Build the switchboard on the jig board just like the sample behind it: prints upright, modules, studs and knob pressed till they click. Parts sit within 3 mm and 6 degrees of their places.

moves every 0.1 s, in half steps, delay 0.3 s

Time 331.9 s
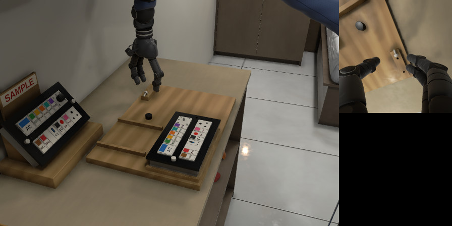C532 R477647544500600499433501574066t500449677i515537678m485538679e577552585

Rt500513499i500494499m500494499
Rt500513499m500495499
Ri500499500m500499500
Rt500502499i500497499m500496499
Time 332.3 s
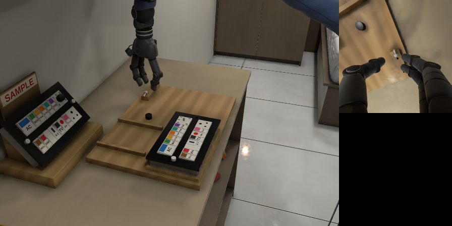C532 R477647544500600499433501574038t500464677i515524678m485524679e577552585

Rt500502500i500498500m500499500
Rt500504500
Rt500504501
Rt500504500
Ri500498500m500498500
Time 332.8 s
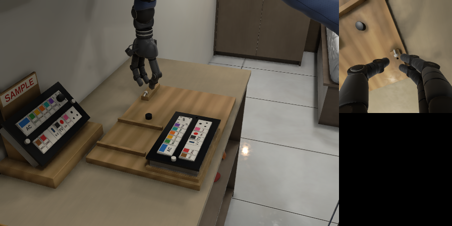C532 R477647544500600499433501574024t500473676i515521678m485520678e577552585

Rt500501500i500500501m500501500
Ri500501500
Ri500501500m500501500
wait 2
R501482499499498501500t500502500i500499500m500499500e503486494
